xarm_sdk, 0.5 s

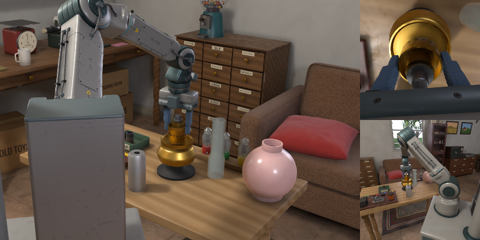R 506 -296 932, 0 0 -100, -61 -79 0, 59. Base. Camera -781 -8 1460, 91 -21 -36, -21 -98 3
arm.set_servo_cartesian([505.8, -296.5, 932.2, -179.7, -0.1, -37.4])
arm.set_gripper_position(452)
base.move(0.0, 0.0, 0.0)

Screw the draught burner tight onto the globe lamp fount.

arm.set_servo_cartesian([503.8, -297.2, 932.3, -179.7, 0.2, -35.5])
arm.set_gripper_position(561)
